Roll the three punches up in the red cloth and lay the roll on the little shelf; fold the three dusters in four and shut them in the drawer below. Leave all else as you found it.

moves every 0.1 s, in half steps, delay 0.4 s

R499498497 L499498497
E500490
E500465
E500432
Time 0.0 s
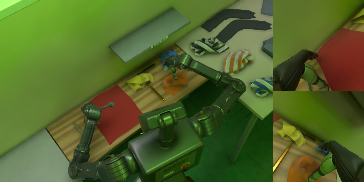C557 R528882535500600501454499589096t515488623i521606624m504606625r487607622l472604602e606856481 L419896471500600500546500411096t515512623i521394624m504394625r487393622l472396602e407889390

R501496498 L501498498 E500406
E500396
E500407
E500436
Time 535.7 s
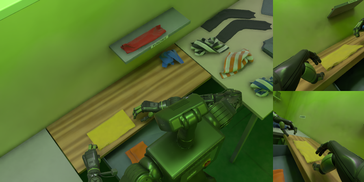C557 R482897467438576481422441520032t515523625i523570626m506570625r490540566l479539559e605866473 L426899417501579561533558425033t515477624i524429625m507429625r490460566l479461560e438850298

hold
R499500502
hold
L499500502
hold
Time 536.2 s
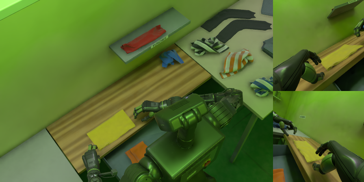C557 R482897467438576481422441520032t515523625i523570626m506570625r490540566l479539559e605866473 L425899417500579561533558425033t515477624i524429625m507429625r490460566l479461560e438850298

hold
R510490506502506501500t500498500i500502500m500502500 L503492506497506501500t500506500i500493500m500494500
R520482514504514500500 L503488511494512503500t500518500i500482500m500482500
R527476522505522498500 L504484514491516504500t500522500i500479500m500479500
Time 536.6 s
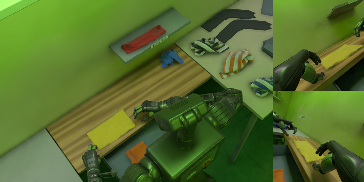C557 R482897468438576481422441520032t515523625i523570626m506570625r490540566l479539559e605866473 L425899417501579561533558425033t515477624i524429625m507429625r490460566l479461560e438851298

R530472528508526498500 L506484517489520503500t500516500
R532472529508526498500 L507482520489522503500
R531476531508526498500 L504484521489522503500
R525484525505522498500 L506488517491518504500
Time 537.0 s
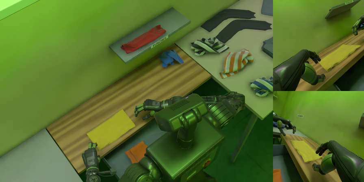C557 R485894470437577488424441525036t515521625i523572626m506572625r490540566l479539559e609871465 L426897419504582558527555421064t515492625i524413625m507413625r490460566l479461560e431845302

R519492520505516498500 L505490512494512503500
R514494515504514500500 L506492510495510502500
R514494515503512499500 L505492512495510502500
R513494514503512499500 L505492512495510502500
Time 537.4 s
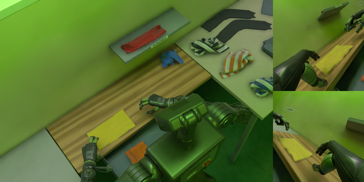C557 R491889477437578504428440536036t515521625i523572626m506572625r490540566l479539559e613876452 L427895422510586550513549414078t515500624i524407625m507407625r490460566l479461560e421834309

R513496514503512499500 L503494511495510502500
R511498513503510499500 L502496508496510503500
R511496513503510499500 L504496509496508503500
R511496513501510498500 L507496508495508502500
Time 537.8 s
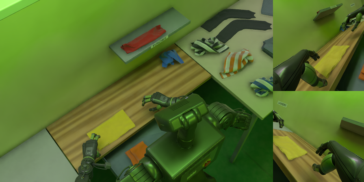C557 R494888481439578512431440541036t515521625i523572626m506572625r490540566l479539559e613879446 L428893424512588546506546411078t515500624i524407625m507407625r490460566l479461560e417830314

R513496514501510498500 L502492508495508502500
R514496517503512499500 L503494511495510502500
R516496520504516497500 L506496515494514503500
R517496523504518497500 L506496515493514505500
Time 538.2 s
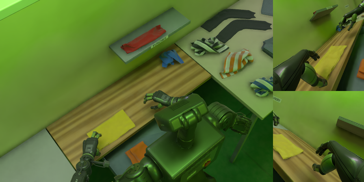C557 R496888484440578518434440545036t515521625i523572626m506572625r490540566l479539559e612881442 L428893426514590542500543410078t515500624i524407625m507407625r490460566l479461560e414826318

R520496530504522497500 L505496516491516504500
R523496536505524498500 L509496521488520505500
R525496542505528498500 L510496524489522508500
R526496544505528496500 L509498525491522508500
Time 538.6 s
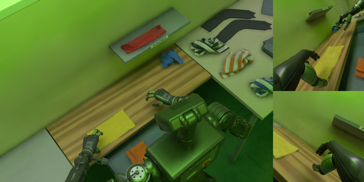C557 R500887488444579526439440551036t515521625i523572626m506572625r490540566l479539559e610884436 L429892428515592537491539408078t515500624i524407625m507407625r490460566l479461560e410820325

R524496543505528496500 L510500526492522509500
R524496543506528497500 L512498527492522509500
R523498545506528497500 L514498528492522509500
R525498546506528497500 L515500527492522509500
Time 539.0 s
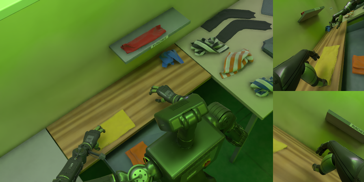C557 R505887497451578539448439560036t515521625i523572626m506572625r490540566l479539559e604889428 L431892433516595528476531408078t515500624i524407625m507407625r490460566l479461560e406812337

R525498546504528497500e456514489 L516502529492522509500
R525498546504528497500e467510502 L516502529492522509500
R524500548504530497500e471506511 L516504529491522508500
R523504549504530497500e471506516 L516504529491522508500
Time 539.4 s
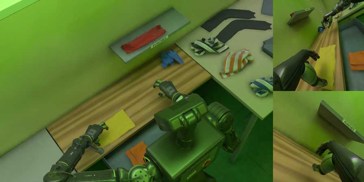C557 R510886507462578551460437567036t515521625i523572626m506572625r490540566l479539559e594893423 L433892438514597520459524412078t515500624i524407625m507407625r490460566l479461560e405806350

R523506549504528497500e476504523 L518504529492524509500
R524508550504528497500e484502532 L518506529492524509500
R524508550504528497500e486500538 L518508529493522508500e510504552
R523510552503528499500e479500537 L518512529493522508500e508516546
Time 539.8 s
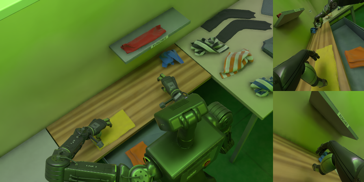C557 R515887518475577559474436572036t515521625i523572626m506572625r490540566l479539559e587894425 L436894445510599511443515419078t515500624i524407625m507407625r490460566l479461560e406802364

R521510548503526499500e479498537 L516520525493520508500e509524544
R517508544504524497500e476498530 L515528522496518507500e509530542
R514508536503520499500e473500519 L514528517497516505500e506530533
R511506525501514498500 L509522512497512505500e505528524
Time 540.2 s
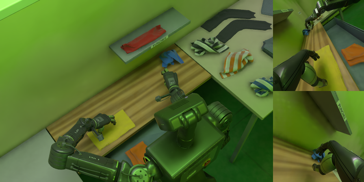C557 R521889530489576564489435575036t515521625i523572626m506572625r490540566l479539559e584894432 L439896451505600504429507430078t515500624i524407625m507407625r490460566l479461560e409803376

R508502514501508498500 L506512506498506503500e504516514
L503504502
hold
hold
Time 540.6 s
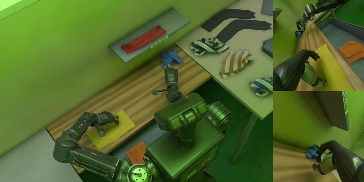C557 R524891538500575566499434575036t515521625i523572626m506572625r490540566l479539559e579894437 L441902455501600500421501438078t515500624i524407625m507407625r490460566l479461560e410809383

hold
hold
hold
L499496497
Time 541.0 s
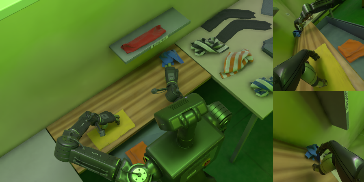C557 R525891539501575567500433575036t515521625i523572626m506572625r490540566l479539559e578894437 L441903455500600500421501439078t515500624i524407625m507407625r490460566l479461560e410809384

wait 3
L502504497
L504512497
L505514496e497524498
L504512497
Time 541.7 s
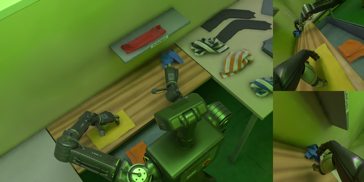C557 R525891539501575567500433575036t515521625i523572626m506572625r490540566l479539559e578894437 L441903455500600500421501439078t515500624i524407625m507407625r490460566l479461560e410809384

L502512497
L504512497
L504506497
hold
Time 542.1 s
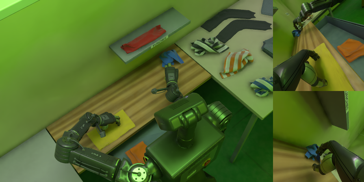C557 R525891539501575567500433575036t515521625i523572626m506572625r490540566l479539559e578894437 L442906455500600500421500439078t515500624i524407625m507407625r490460566l479461560e410813383

R500498500 Lm500499501
hold
Lm500498501
Lt501498500
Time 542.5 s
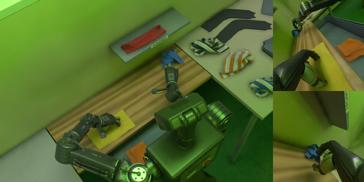C557 R525891539501575567500433575036t515521625i523572626m506572625r490540566l479539559e578894437 L442907454500600501421501439078t515501624i524407625m506408625r490460566l479461560e410814384

Lt500493500i500507500m500506500
Lt500488500i500513500m500512500
Lt500488500i500513500m500512500
Lt500488500i500513500m500512500
Lt501488500i500505500m500511500
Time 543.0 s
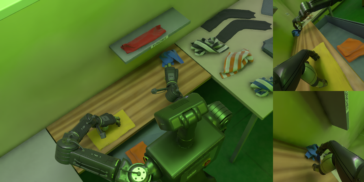C557 R525891539501575567500433575036t515521625i523572626m506572625r490540566l479539559e578894437 L442907454501600501421501439076t515499624i524409625m506408625r490460566l479461560e410814383

Lt501489500i500505500m500505500
Lt501496500i500504500m500504500
Lt501495500i500505500m500503500r500500499l500500499
Lt501487498i499508499m500508498r500500497l500500497
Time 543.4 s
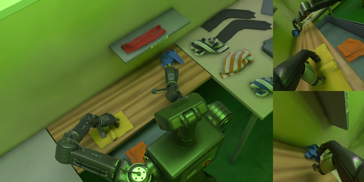C557 R525891539501575567500433575036t515521625i523572626m506572625r490540566l479539559e578894437 L442907455500600501421501439049t514487624i524423625m507423625r490460566l479461560e410814384

Lt502480496i499511498m499510497
Lt502482496i499510498m499510498r500500497l501500497
Lt501493499m500505500r500500497
Lt499502501i500503501r500500497l500500498
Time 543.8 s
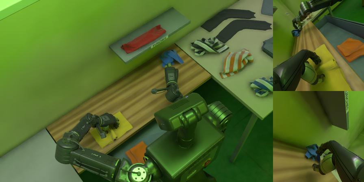C557 R525891539501575567500433575036t515521625i523572626m506572625r490540566l479539559e578894437 L442907455500600500421500439036t515480624i524429625m507429625r490460565l479461558e410813384

Lt499505502i500501501m500500501r500500497l500500498
Lt499505502m500500501r500500497l500500498
Lr499499498l500499498
Lt500503501i501500501r499498500l500499500
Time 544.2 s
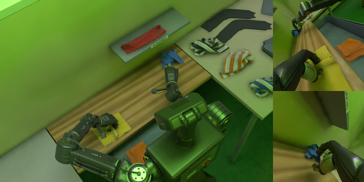C557 R525891539501575567500433575036t515521625i523572626m506572625r490540566l479539559e578894437 L442907454501600500421501439013t516466622i523437624m506437623r491460561l479460555e410814384

Ll500500501
Lt500503501m500500501r500499502l500500502
Lm500501501r500500503l500501503
hold
Lr500501502l501501502
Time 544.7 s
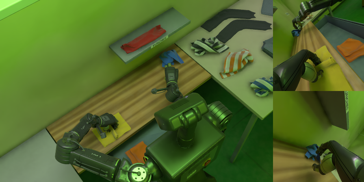C557 R525891539501575567500433575036t515521625i523572626m506572625r490540566l479539559e578894437 L442907455501600501421501439017t516469623i523438625m506437624r490459559l479459553e410814384

Li500501500r500501502
Ll501500501
Ll500500501
Lt499500500m500501500r500500501
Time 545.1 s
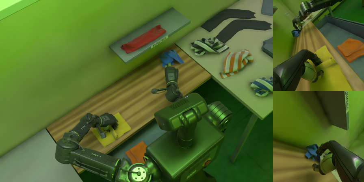C557 R525891539501575567500433575036t515521625i523572626m506572625r490540566l479539559e578894437 L442907455500600501421501439017t516471624i523439625m506438625r490460564l479461557e410814384

Lt500494499i500504499m500504499r500499500
Lt501487496i499507498m500507497r500499498l500499498
Lt502483494i499509497m500509496r500500497l501499497
Lt502485495r500500497
Li499507498r500500497l501499498
Lm499504499r500500497l500500498
Lm499505499l500500498
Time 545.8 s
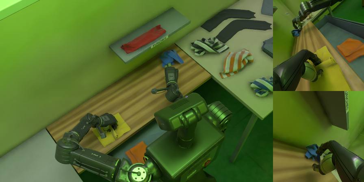C557 R525891539501575567500433575036t515521625i523572626m506572625r490540566l479539559e578894437 L442907454500600500421501439006t515464622i523443624m506444623r490459562l479460556e410814384

Lt502488496i499507498r500499497l500500498
Lt502487496m500506498l500499498
Li499507498
Lt502486496i498508498m500506498r499499499l500499499
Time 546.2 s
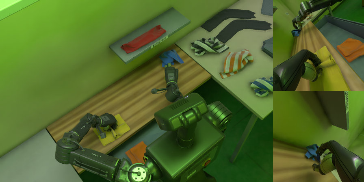C557 R525891539501575567500433575036t515521625i523572626m506572625r490540566l479539559e578894437 L442907454500600501421501439003t515463622i523444624m506445623r490459559l479460553e410814384

hold
Lt502485495i498508497m500507497r500499499
Li499509497r500499499
hold
Lm499507497
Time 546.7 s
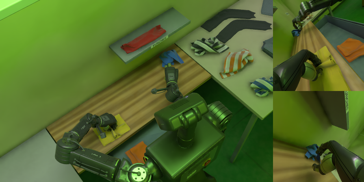C557 R525891539501575567500433575036t515521625i523572626m506572625r490540566l479539559e578894437 L442907454500600501421501439003t515463623i523445625m507446624r490458556l478458551e410813384

hold
Lt502484494
Lm499507497
L502498497
L502488497
L502474497m500507497
L501460498i498509497
L501454498
L502454497
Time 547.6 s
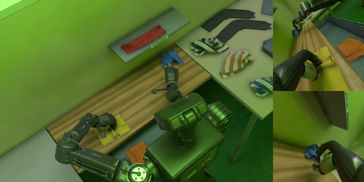C557 R525891539501575567500433575036t515521625i523572626m506572625r490540566l479539559e578894437 L442906454500600500421500439002t515463623i524446625m506447624r490457556l478458551e410813383

L501454498t502483494m499508496
L503456499e500480488
L503456499m499508497e497490485
L504458497
